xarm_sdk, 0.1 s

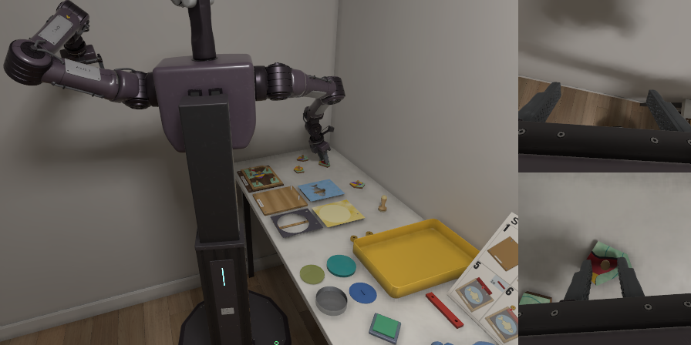R 519 -509 850, 15 -34 -93, -91 -42 1, 32. L 336 481 1378, 54 15 -83, 37 -92 8, 110. Base. Camera -1051 -100 1668, 87 -4 -48, -7 -100 -4
right.set_servo_cartesian([519.3, -509.3, 850.2, 179.6, -21.7, -65.2])
right.set_gripper_position(246)
left.set_servo_cartesian([335.7, 480.9, 1377.6, 174.8, -33.5, 24.8])
left.set_gripper_position(850)
base.move(0.0, 0.0, 0.0)

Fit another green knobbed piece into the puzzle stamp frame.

right.set_servo_cartesian([518.9, -511.7, 846.1, 179.7, -21.9, -65.3])
left.set_servo_cartesian([334.5, 481.1, 1377.9, 174.9, -33.5, 24.8])
base.move(-0.1, -0.2, 0.0)
